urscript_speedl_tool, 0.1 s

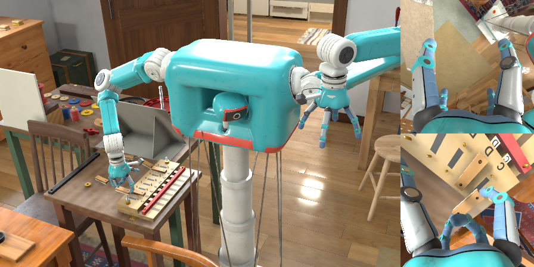R -369 1082 1463, 2 100 3, -50 4 -87, 71, tips 0 -102 103, 38 0 125, 0 -17 79, -38 0 125. L 298 603 1024, 0 100 -1, -90 0 44, 126, tips 0 73 123, 73 0 123, 0 -73 123, -73 0 123. Base. Camera 1162, -3 50 86, 100 6 0

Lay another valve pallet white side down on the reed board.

speedl(in_tool([0.097, 0.006, 0.015, 0.00, -0.01, -0.12]), a=5) # right
rq_move(111) # right
set_thumb([0.000, 0.000, 0.000]) # right
set_index([0.000, 0.000, 0.000]) # right
set_middle([0.000, 0.000, 0.000]) # right
set_ring([0.000, 0.000, 0.000]) # right
speedl(in_tool([0.000, 0.000, 0.000, 0.00, 0.00, 0.00]), a=5) # left
rq_move(0) # left
set_thumb([0.000, 0.000, 0.000]) # left
set_index([0.000, 0.000, 0.000]) # left
set_middle([0.000, 0.000, 0.000]) # left
set_ring([0.000, 0.000, 0.000]) # left
set_base([0.000, 0.000, 0.00])
